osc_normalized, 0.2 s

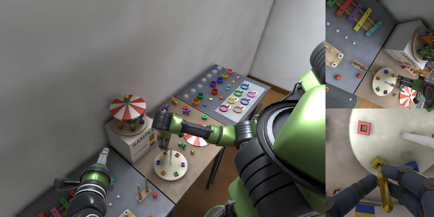R 512 -2 89, -5 10 -99, -36 93 11, 3, tips 0 -11 145, 12 10 146, -12 9 146. L 437 368 397, 52 -27 -81, 44 -73 52, 126, tips 0 75 145, 12 -74 147, -12 -74 147. Base. Camera 123 457 934, 48 -53 -70, -75 -67 0

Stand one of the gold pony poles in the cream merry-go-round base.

[0.002, 0.003, -0.019, -0.015, -0.009, 0.041, 1.00, 0.000, 0.000, 0.000, 0.000, 0.000, 0.000, 0.000, 0.000, 0.000, 0.000, 0.000, 0.000, 0.000, 0.000, 0.000, -1.00, 0.000, 0.000, 0.000, 0.000, 0.000, 0.000, 0.000, 0.000, 0.000, 0.000, 0.000, 0.000]
